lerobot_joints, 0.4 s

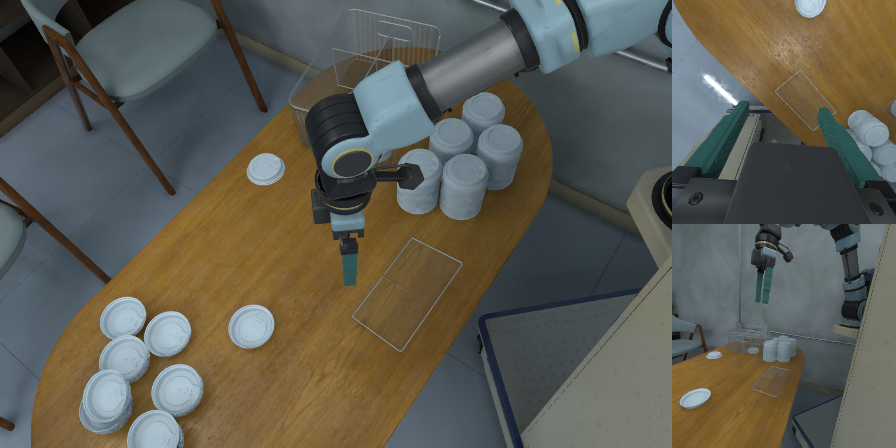R joints 0 26 5 87 -4 64 9, 731 -101 392, 6 -1 -100, -5 -100 1, 80. Torso joints 573. Camera 742 303 1096, 0 -54 -84, -99 14 -9
{"j1.pos": 0.4, "j2.pos": 26.1, "j3.pos": 5.3, "j4.pos": 86.7, "j5.pos": -3.8, "j6.pos": 64.0, "j7.pos": 8.8, "grip.pos": 100, "t1.pos": 572.9}

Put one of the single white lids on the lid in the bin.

{"j1.pos": 6.9, "j2.pos": 30.0, "j3.pos": 3.2, "j4.pos": 90.0, "j5.pos": -3.8, "j6.pos": 52.2, "j7.pos": 4.6, "grip.pos": 100, "t1.pos": 572.9}
